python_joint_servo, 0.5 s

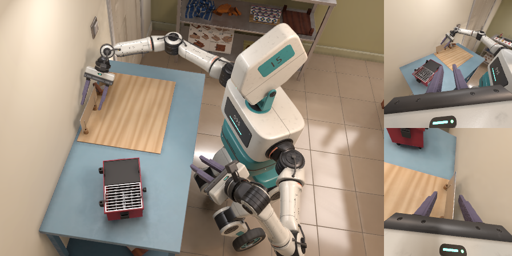R joints 94 61 -99 53 -49 62 -82, 637 -447 115, 49 46 -74, 83 -51 23, 69. L joints 87 59 -31 97 -52 91 -3, 409 189 444, 20 -85 -49, -91 -35 23, 30. Torso joints 287. Base. Camera 741 697 1434, -30 -52 -80, -91 40 8
right.servo_j([1.645, 1.068, -1.733, 0.932, -0.856, 1.088, -1.423])
right.gripper.move(0.069)
left.servo_j([1.514, 1.024, -0.533, 1.693, -0.915, 1.587, -0.057])
left.gripper.move(0.030)
torso.move(0.287)
base.move(0.000, 0.000, 0.000)

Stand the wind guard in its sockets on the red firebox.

right.servo_j([1.627, 1.063, -1.728, 0.921, -0.847, 1.086, -1.438])
right.gripper.move(0.029)
